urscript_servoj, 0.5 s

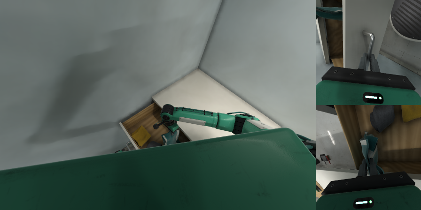R joints 32 31 -75 102 50 -97 128, 363 -140 836, -27 -15 -95, 83 47 -31, 9. L joints 0 47 -68 93 29 -2 83, 299 158 716, 36 -65 -66, -34 57 -75, 12. Torso joints 833. Base. Camera 122 -9 1609, 52 -8 -85, -14 -99 0
servoj([0.5617, 0.5416, -1.3003, 1.7735, 0.8793, -1.6944, 2.2259]) # right
rq_move(233) # right
servoj([0.0085, 0.8143, -1.1854, 1.6213, 0.5112, -0.0385, 1.4401]) # left
rq_move(228) # left
set_torso([0.833])
set_base([0.000, 0.000, 0.0000])

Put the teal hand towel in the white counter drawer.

servoj([0.6103, 0.3224, -1.3226, 1.3138, 0.8667, -1.5512, 2.0460]) # right
rq_move(244) # right
servoj([0.0087, 0.8162, -1.1856, 1.6229, 0.5121, -0.0368, 1.4408]) # left
rq_move(242) # left
set_base([0.000, 0.000, -0.0004])
